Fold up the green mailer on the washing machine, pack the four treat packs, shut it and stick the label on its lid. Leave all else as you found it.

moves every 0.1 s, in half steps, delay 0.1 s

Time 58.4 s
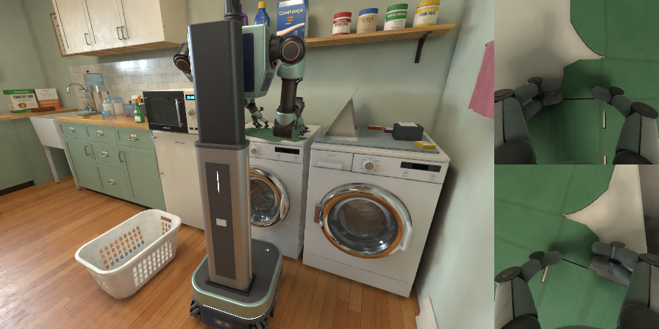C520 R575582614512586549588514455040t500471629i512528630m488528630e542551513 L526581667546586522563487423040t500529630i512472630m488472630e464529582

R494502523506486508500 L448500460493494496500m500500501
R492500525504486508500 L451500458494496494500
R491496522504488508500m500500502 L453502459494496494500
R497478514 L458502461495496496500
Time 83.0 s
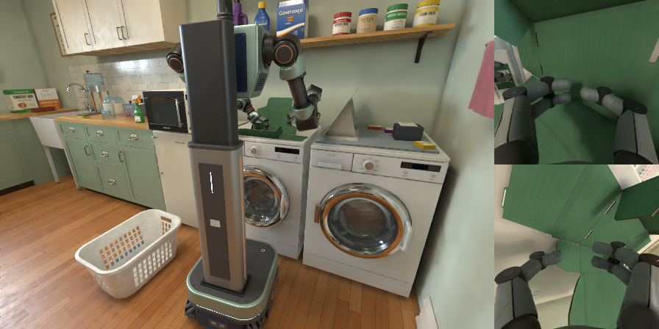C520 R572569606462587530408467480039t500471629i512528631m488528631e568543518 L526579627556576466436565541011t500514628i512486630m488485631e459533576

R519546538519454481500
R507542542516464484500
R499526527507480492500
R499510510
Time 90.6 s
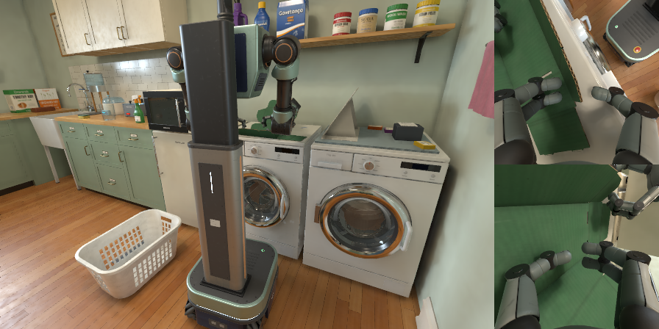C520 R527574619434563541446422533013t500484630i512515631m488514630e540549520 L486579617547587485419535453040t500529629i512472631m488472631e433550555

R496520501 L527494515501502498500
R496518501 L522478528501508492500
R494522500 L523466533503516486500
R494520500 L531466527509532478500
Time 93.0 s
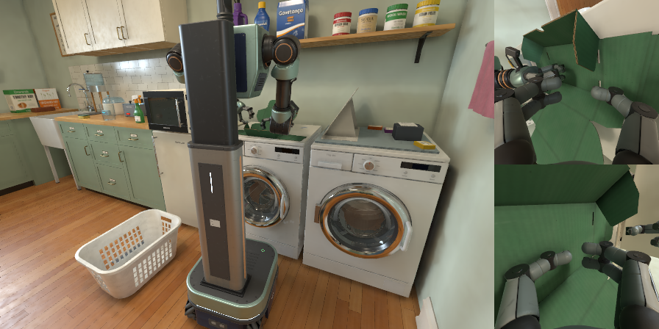C520 R526577619435564541445423533012t500485629i512515631m488514630e539548521 L503563632558575468453563562039t500529630i512472631m488472631e442538577

L513550574545552498500
Rt500485506 L511550573546550496500
L511548573547550497500
Rt500486506 L511544567543546497500
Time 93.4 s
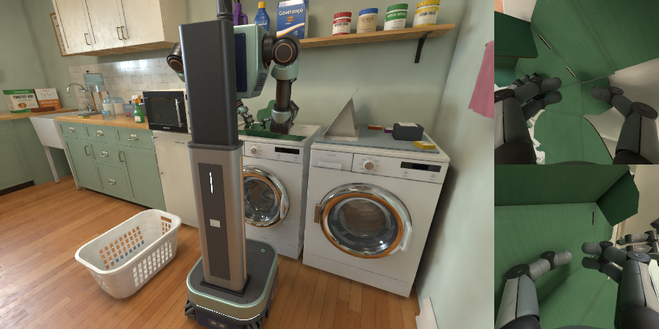C520 R526577619435564541445423533012t500485629i512515631m488514630e539548521 L505574648548583473485538591039t500529630i512472631m488472631e448526589

Rt500486505 L511538556536538499500
L508524534521522501500
L504510512508508501500
Lt500502501
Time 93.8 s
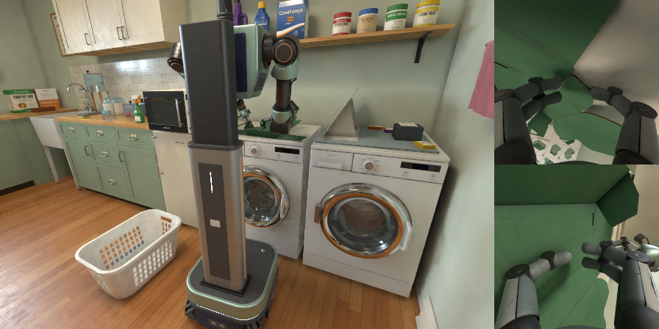C520 R526577620435564541445423533012t500485629i512515631m488514630e539548521 L506580658543588480508518598038t500527629i512472631m488472631e452513597

Lt500503501
L500500500500500500500
Rt500487505 L491500508
L481502513
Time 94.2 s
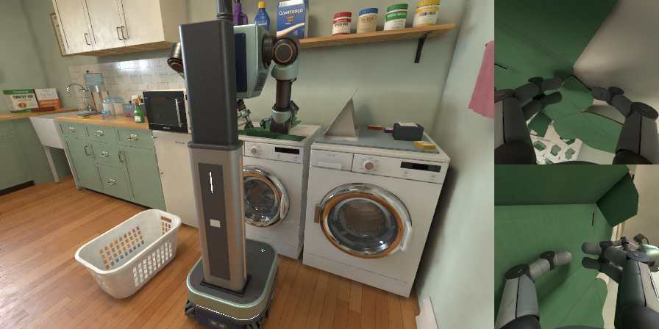C520 R526577620435564541445423533013t500485629i512515631m488514630e539548521 L506580658543588481508517598040t500529630i512472631m488472631e452514597

L484500511t500500499
Lt500499500
hold
Lt500499500
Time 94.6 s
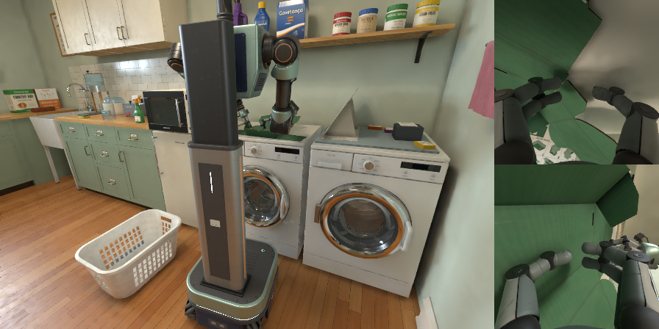C520 R526577620435564541445423533013t500485629i512515631m488514630e539548521 L503580660543588481508517598040t500529630i512472631m488472631e451512599

hold
Rt500488505 L500500500
hold
L501502503
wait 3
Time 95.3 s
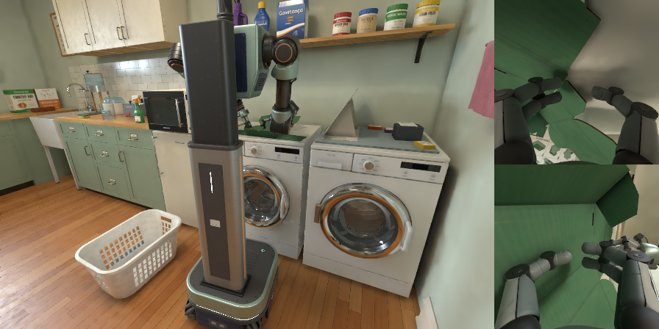C520 R526577620435564541445423533012t500485629i512515631m488514630e539548521 L504581660543588481508517598040t500529630i512472631m488472631e451510599

L508502503499492497500
L516504503497486495500
L520506503497484495500
L522506503497482495500
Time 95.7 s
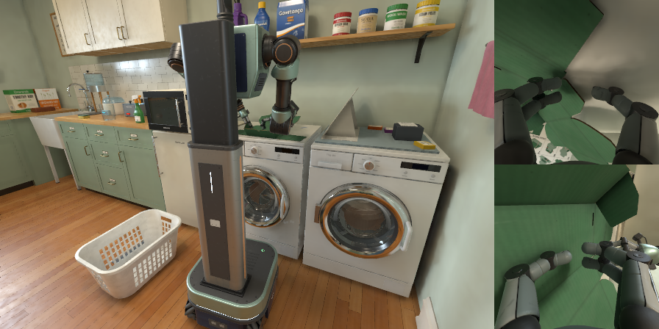C520 R526577620435564541445423533012t500485629i512515631m488514630e539548521 L505581661546587482503518598040t500529630i512472631m488472631e451511599

L522504497496484499500
L523500493497484503500
L523498489496484505500
L523498487494482504500
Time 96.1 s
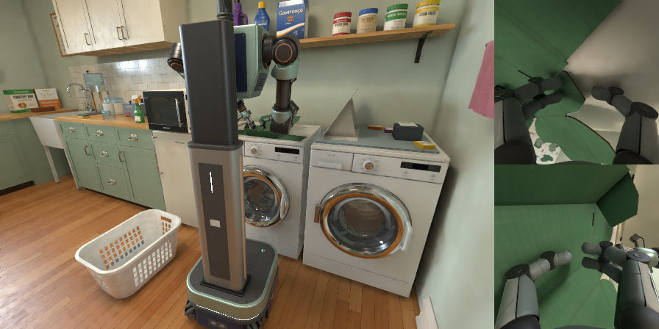C520 R526577620435564541445423533012t500485629i512515631m488514630e539548521 L510582661549586486491520598040t500529630i512472631m488472631e453514597

L521496488494480506500
L519492487490480505500
L508480482485478506500
Rt500488505 L499466477479476506500
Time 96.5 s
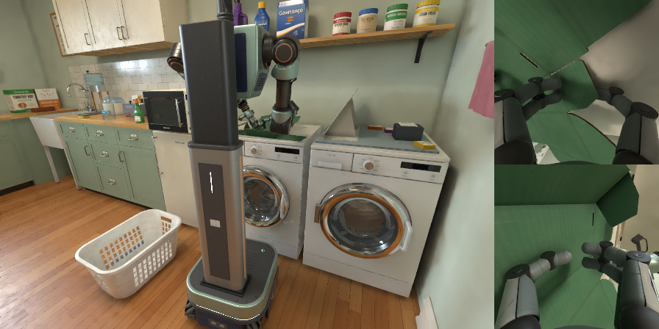C520 R526577620435564541445423533012t500485629i512515631m488514630e539548521 L514581658547588489476525594040t500529630i512472631m488472631e455518593

L496462473472478501500
L499462472468480494500
L504466468466478489500
L511470466465476484500
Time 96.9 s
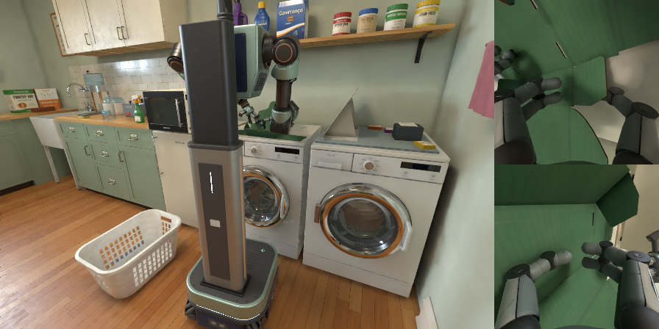C520 R526577620435564541445423533012t500485629i512515631m488514630e539548521 L514573652549585480461542582040t500530630i512472631m488472631e454521591

L521478467468476487500
L532484468473474493500
L543494472475470500500
L547504478475466504500t500497499
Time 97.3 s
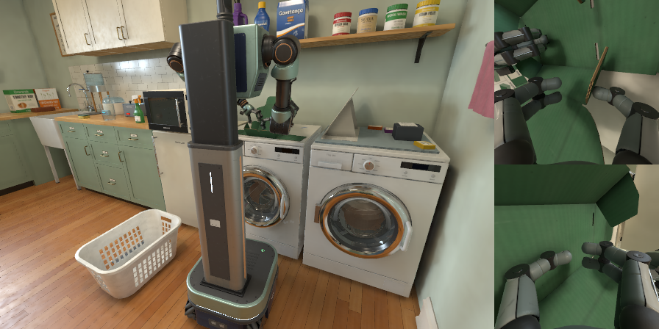C520 R526577620435564541445424533012t500485629i512515631m488514630e539548521 L518568645560575472451562561041t500531630i512472631m488472631e453525588

Rt500489505 L551514485480464510500
L548520495486466516500
L542528499492470516500
L530528504497478514500
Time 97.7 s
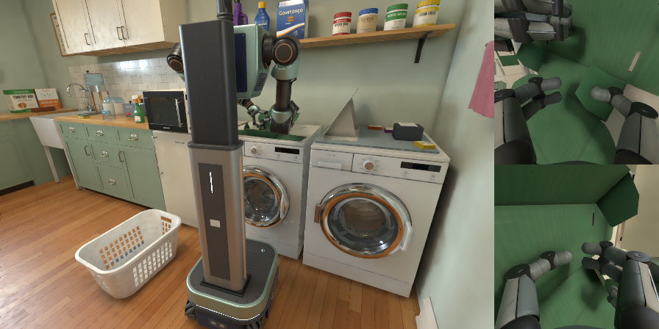C520 R526577620435564541445423533012t500485629i512515631m488514630e539548521 L528570642561576477433565536039t500528629i512472631m488472631e458526584

L500504506504498512500t500500501
L472476509509518511500
L455476521513524519500
L452490530513522530500t500501501
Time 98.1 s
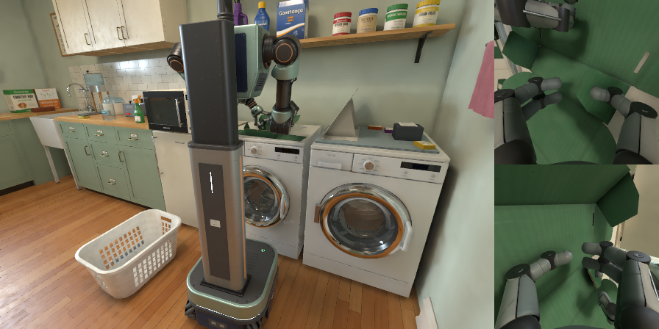C520 R526577620435564541445423533012t500485629i512515631m488514630e539548521 L529571643554582481426557536038t500528629i512472631m488472631e461525584

L454506535509518530500t500501500
Rt500488505 L461516534503512524500
L473514523501506515500
hold
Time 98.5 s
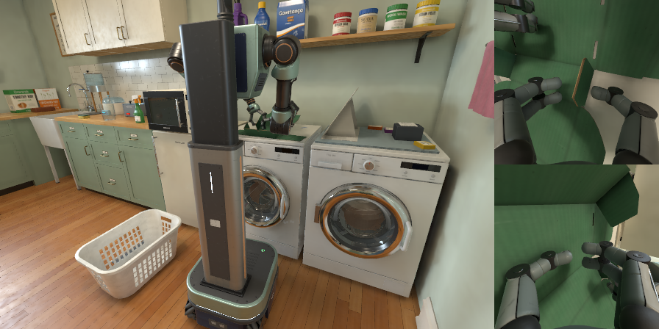C520 R526577620435564541445423533012t500486629i512515631m488514630e539548521 L519572649534592480422540549039t500528630i512472631m488472631e462516591

Rt500487505
hold
hold
L499498497
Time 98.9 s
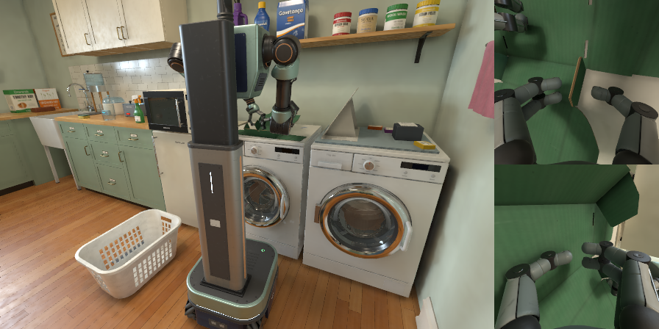C520 R526577620435564541445423533012t500485629i512515631m488514630e539548521 L518572650532593480422538550039t500529630i512472631m488472631e462514592

L496498494t500496500i500504500m500505500
L496498494t500495500i500505500
Li500505500m500505500
Lt500497500i500505500m500505500
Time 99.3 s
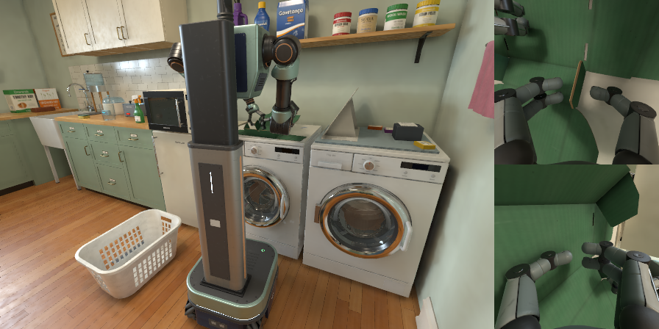C520 R526577620435564541445423533012t500485629i512515631m488514630e539548521 L517572649532593480422538550034t500526630i512475631m488475631e462516591

Li500505500m500505500
Lt500498500i500505500m500505500
Rt500486505 Lt500497500i500505500m500505500
Lt500496500i500505500m500505500
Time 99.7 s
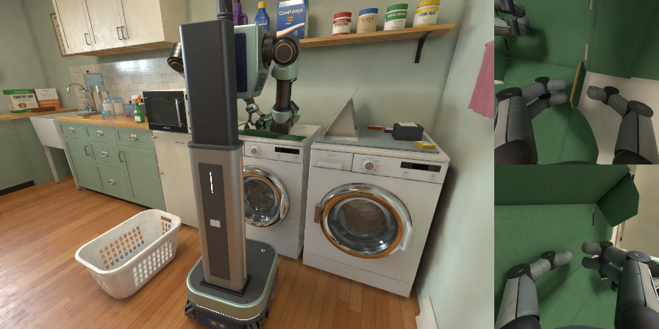C520 R526577620435564541445423533012t500485629i512515631m488514630e539548521 L517572649532593480422538550025t500523630i512481631m488481631e462516591

Lt500496500i500505500m500505500
Lt500496500i500505500m500505500
Lt500496500i500505500m500505500
Lt500496500i500505500m500505500
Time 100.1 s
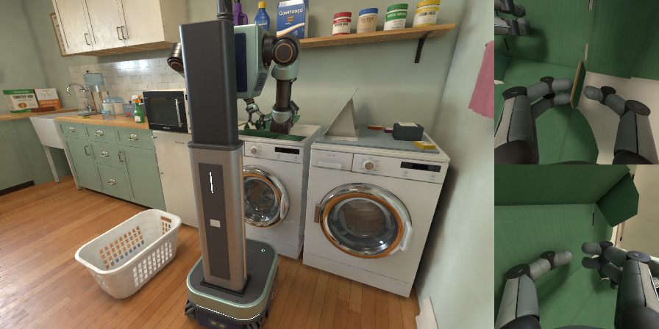C520 R526577620435564541445423533012t500485629i512515631m488514630e539548521 L517572649532593480422538550015t500519630i512486631m488486631e462516591

Lt500496500i500505500m500505500
Lt500495500i500505500m500506500
Lt500495500i500505500m500506500
Lt500495500i500504500
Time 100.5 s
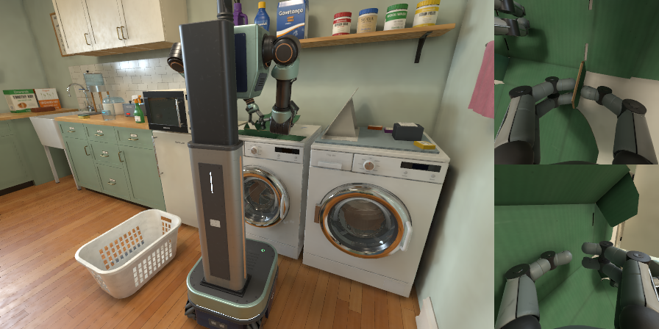C520 R526577620435564541445423533012t500485629i512515631m488514630e539548521 L517572649532593480422538550005t500514630i512492631m488492631e462516591

Lt500499499i500500499m500501499
L500502500t500498497i500501498m500503497
Lt500495496i500503498m500505496
Lt500495496i500504498
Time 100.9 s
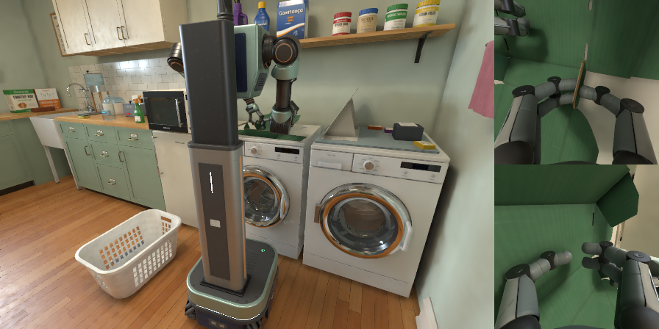C520 R526577620435564541445423533012t500485629i512515631m488514630e539548521 L517572650532593480422538550001t500512630i512494630m488493631e462516591

Lt500494497m500506497
L496500492504500495500
L491498484509500491500
L486500479513500487500
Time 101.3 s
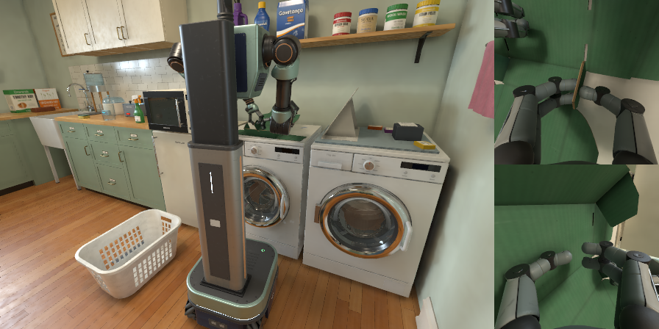C520 R526577620435564541445423533012t500485629i512515631m488514630e539548521 L516572649534592483423538551001t500512630i512495630m488494631e461518589

L487504477513500487500
L485508476513500487500
L485510476511500487500
L486512479511500487500
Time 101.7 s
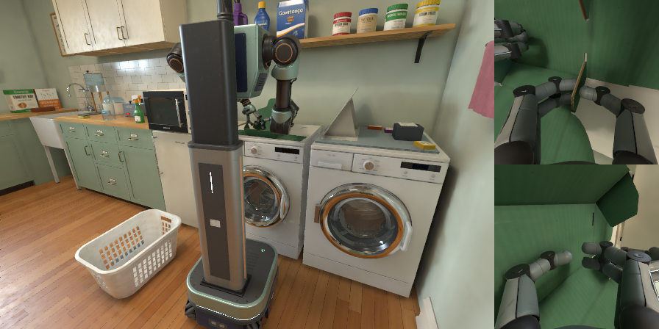C520 R526577620435564541445423533012t500485629i512515631m488514630e539548521 L514572644543590493427540555001t500512630i512495630m488493631e457531579

L487514481510500489500
L487518481510502489500
L487520483509502491500
L491514491504500493500
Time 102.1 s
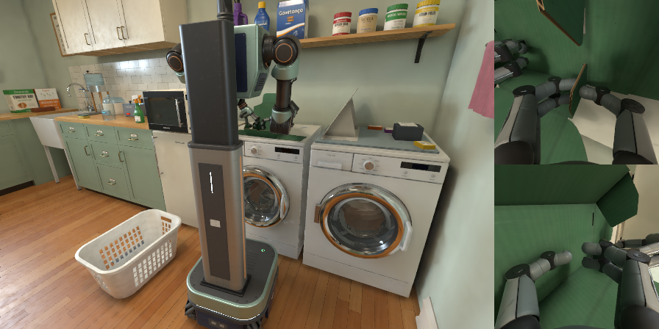C520 R526577620435564541445423533012t500485629i512515631m488514630e539548521 L511574640551586500431541560002t500512630i512494631m488492631e453539569

hold
Li500505496
L500504500
L506498508491498508500
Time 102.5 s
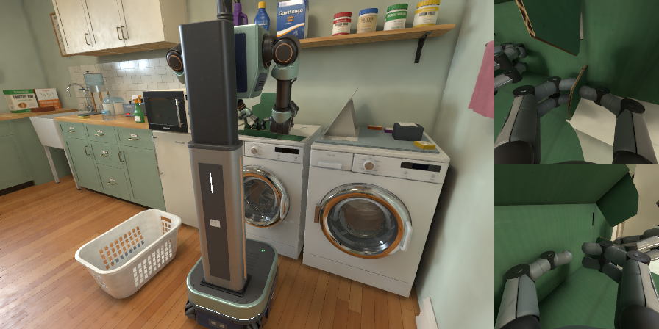C520 R526577620435564541445423533012t500485629i512515631m488514630e539548521 L511575640553585502432541561002t500512630i512494631m488492631e451541567

L511490518485498514500
L515486524482498515500
L515488526482498515500
L509494516
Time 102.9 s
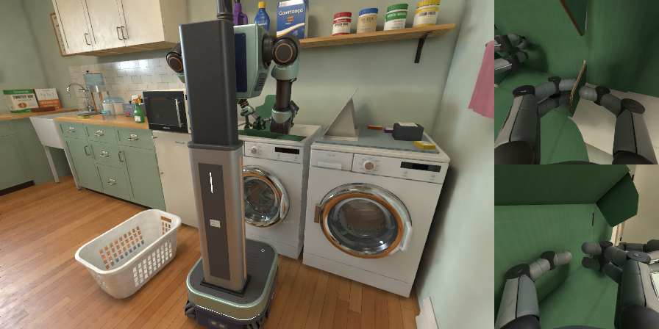C520 R526577620435564541445423533012t500485629i512515631m488514630e539548521 L513573643544589494427540556001t500512629i512494630m488492632e455536574

hold
Rt500487505 L502500501500500500500
Li500504498m500508495
hold
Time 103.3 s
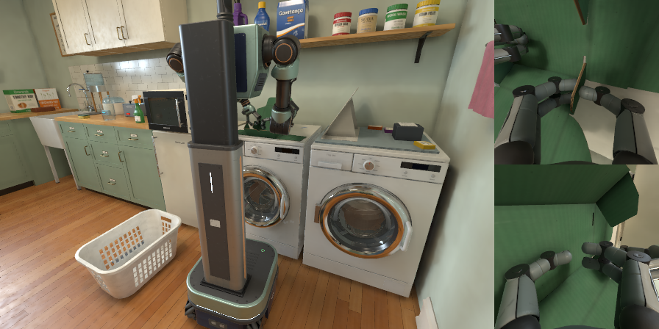C520 R526577620435564541445423533012t500485629i512515631m488514630e539548521 L513572644542590491426539555001t500512629i512495630m488493632e457532578

hold
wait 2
L504500501
Rt500488505
hold
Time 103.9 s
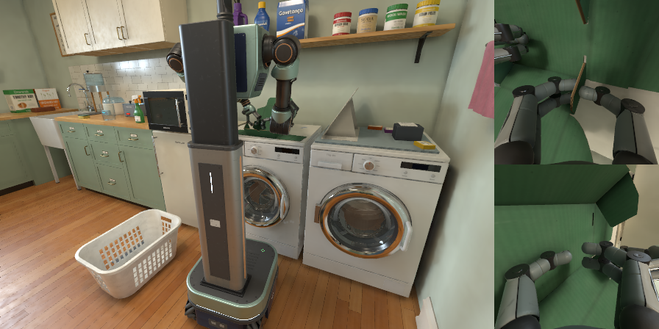C520 R526577620435564541445423533012t500485629i512515631m488514630e539548521 L514572644542590491426539555001t500512629i512494630m488493632e457532578

hold
Lt500497499i500502499m500504497
Lt500500499i500501500m500501500
Lt500502500i500499500m500498500
Lt500503500i500497500m500497500
Lt500504500i500495500m500496499
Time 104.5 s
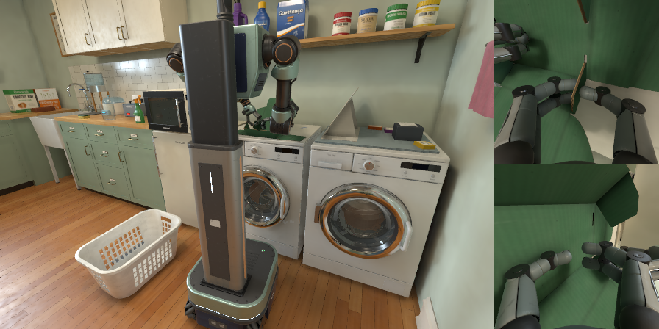C520 R526577620435564541445423533012t500485629i512515631m488514630e539548521 L514572644542590491426540555002t500513629i512494630m488492633e457532578

Lt500508500i500490500m500489499
Lt500514501i500484501m500485499
Lt500513501i500484501m500485499
Li500487500m500489499
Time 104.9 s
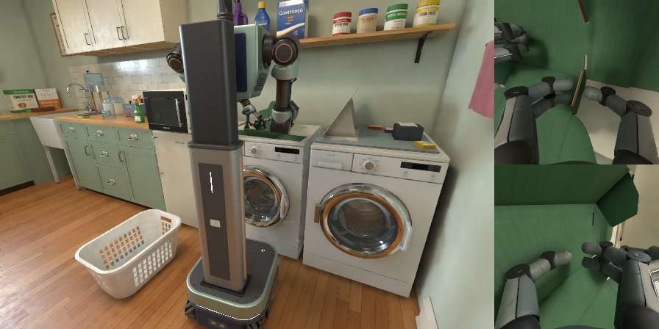C520 R526577620435564541445423533012t500485629i512515631m488514630e539548521 L514572644542590491426540555020t500521629i512485630m488483631e457532578

Li500493500
Lt500501500
hold
Lt500499499
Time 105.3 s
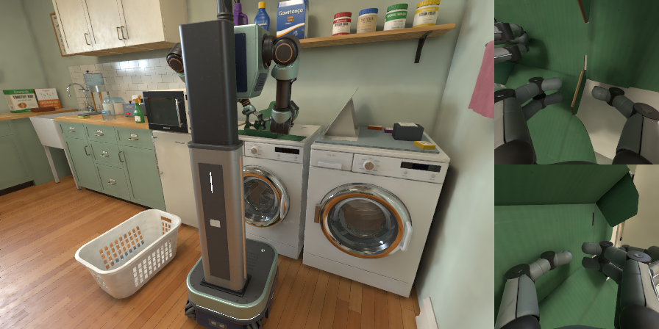C520 R526577620435564541445423533012t500485629i512515631m488514630e539548521 L514572644542590491426540555040t500530630i512473630m488473631e457532578

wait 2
L485466501496492501500
L470438503492482499500
L463450504485462499500
L466480506477442501500
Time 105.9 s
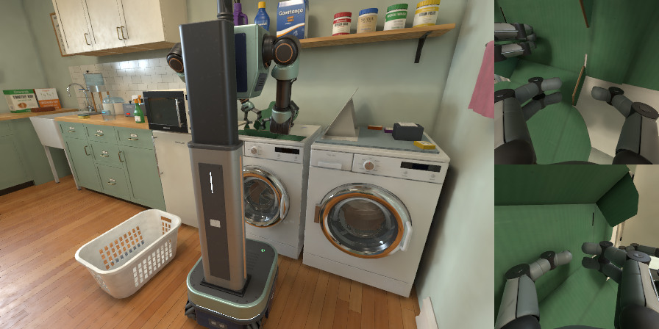C520 R526577620435564541445423533012t500485629i512515631m488514630e539548521 L511565645543590492423541549039t500529629i512473631m488472631e456532579

L471498505473434499500
L473502506473432499500
L473508506472432501500
L475510506472432501500
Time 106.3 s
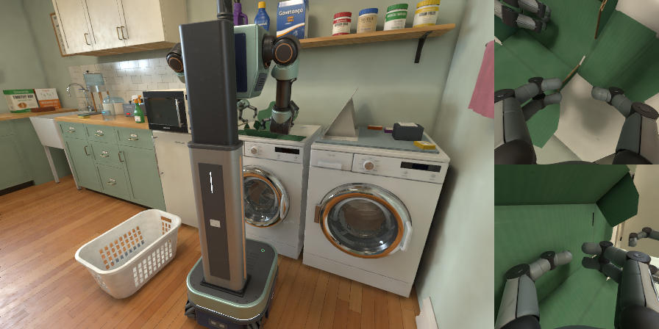C520 R526577620435564541445423533012t500485629i512515631m488514630e539548521 L504563646546589496411546501039t500529629i512473631m488472631e450535578

L475514504473432499500
L477512505475430500500
L477512505475432500500
L477512507473432499500
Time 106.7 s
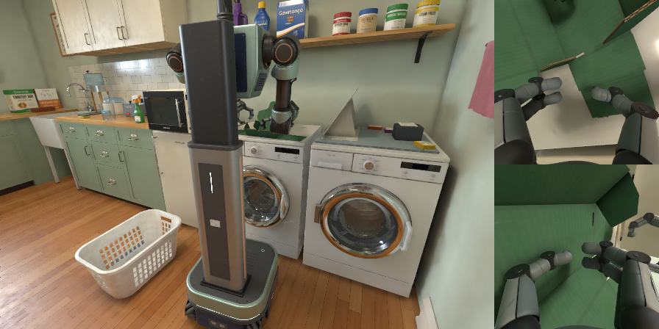C520 R526577620435564541445423533012t500485629i512515631m488514630e539548521 L498565647546589502425541449039t500529629i512473631m488472631e445539575

L477514507473432499500
L477514505472430501500
L477514505472432501500
L477512505475432500500
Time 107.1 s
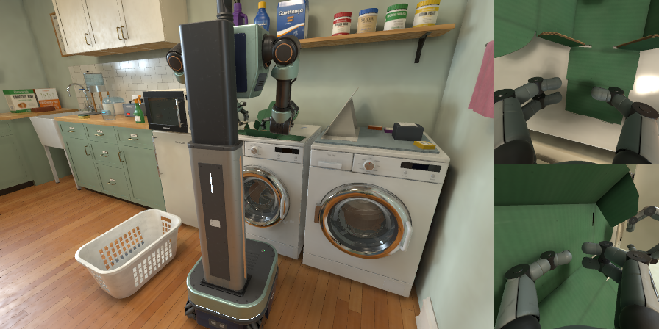C520 R526577620435564541445423533012t500485629i512515631m488514630e539548521 L493568648544590507462526411039t500529629i512473631m488472631e442541573

L479512506475432500500
L478512508473432499500
L477514507473432499500
L477514505472432501500
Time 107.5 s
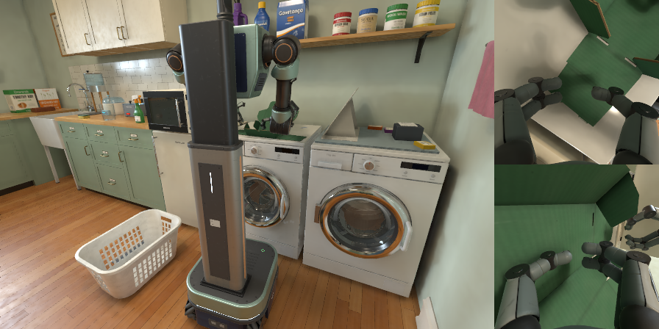C520 R526577620435564541445423533012t500485629i512515631m488514630e539548521 L488571649539591511512507401039t500529629i512473631m488472631e440542572

L477512505472434501500
L477512507474432502500
Rt500488505 L477512507475432500500
L481512506475436500500
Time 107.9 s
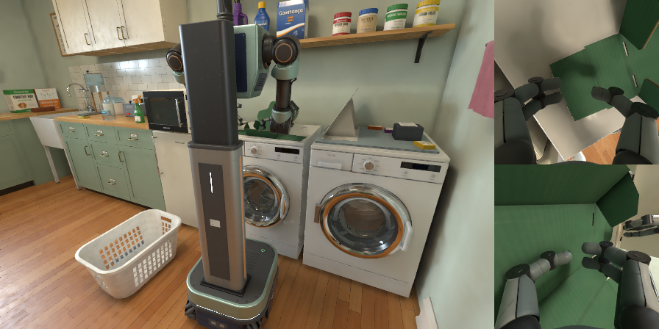C520 R526577620435564541445423533012t500485629i512515631m488514630e539548521 L482574651533594510559488420039t500529629i512473631m488472631e438542573

L489506503485460501500
L497502501496486501500
L500500500
hold
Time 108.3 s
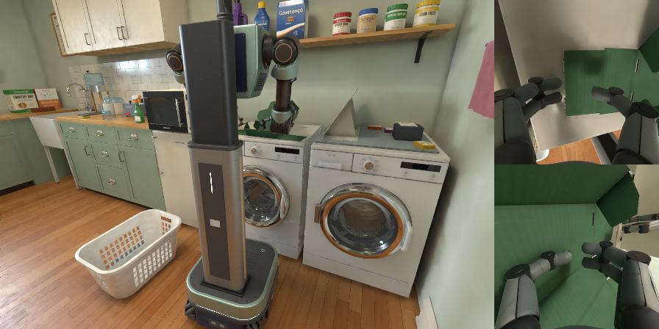C520 R526577620435564541445423533012t500485629i512515631m488514630e539548521 L479575651530595509580480444039t500529629i512473631m488472631e437541574

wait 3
L502502501
L502514501
L503526499
L503530499
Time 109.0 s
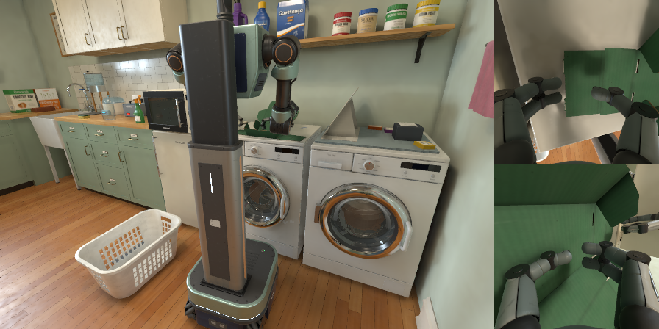C520 R526577620435564541445423533012t500485629i512515631m488514630e539548521 L479577651530595509580480444039t500529629i512473631m488472631e437541574

L503528499
L508518496
L510508495
L511502493
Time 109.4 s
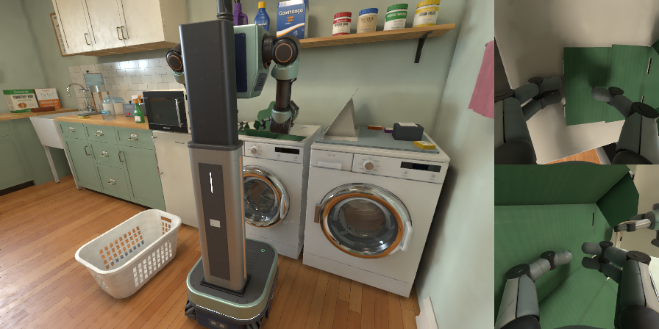C520 R526577620435564541445423533012t500485629i512515631m488514630e539548521 L480582651530595509580480444039t500529629i512473631m488472630e437542572

L511502493
L513502494
L513500494
L510490495497500497500m500503501
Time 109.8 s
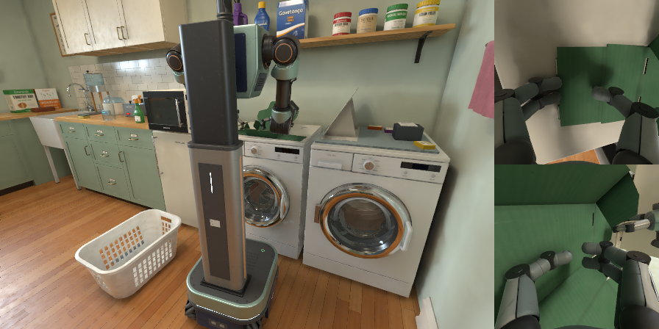C520 R526577620435564541445423533012t500485629i512515631m488514630e539548521 L482582650530595510580481444040t500529629i512473631m488470630e439543571

L509480497496500494500m500505500
L508472496496502492500m500507499
L509470497496502492500m500509498
Rt500489505 L513470494496502492500m500511497
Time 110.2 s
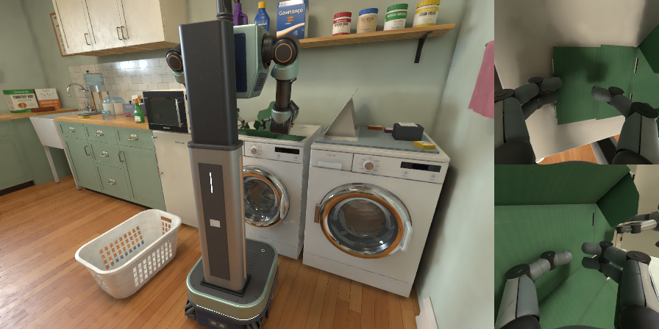C520 R526577620435564541445424533012t500485629i512515631m488514630e539548521 L483578649532594508579477444042t500529629i512473631m488466632e439542572

L517470493496502492500m500512497
L520474490494502492500m500513497
L523476489494502492500m500514496
L526478485494502492500m500515496
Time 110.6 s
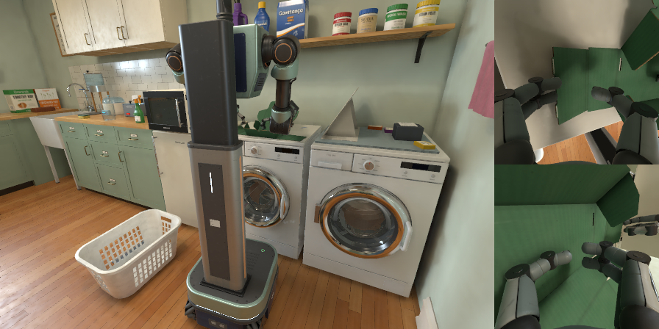C520 R526577620435565541444424533012t500485629i512515631m488514630e539548521 L484572648536593505578473443042t500529629i512473631m488466632e438541574

L524484485494502492500m500516496
L501494490m500514498
L475504500500500500500
L463510509503498505500m500500502
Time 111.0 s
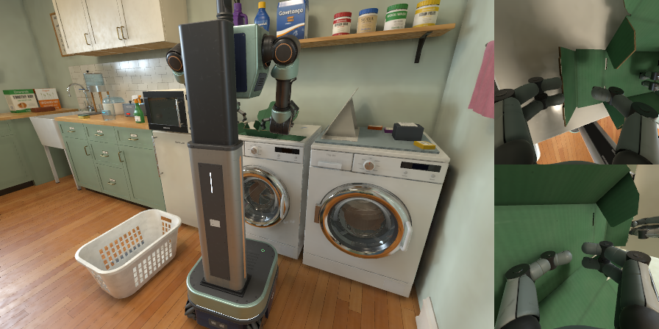C520 R526577620435564541445423533012t500485629i512515631m488514630e539548521 L486568646540592502576468443036t500529629i512473631m488479627e438541574

L462512513504498506500m500492503
L470524513504498506500m500491503
L479530512504498508500
Rt500488505 L489522509
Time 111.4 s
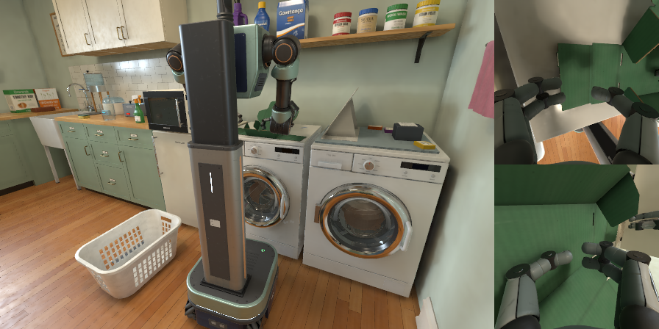C520 R526577620435564541445423533011t500486629i512515631m488514630e539548521 L479571648537593505577473443037t500529629i512473631m488476630e433542574

Lm500498500
Rt500487505 L500500500
hold
hold
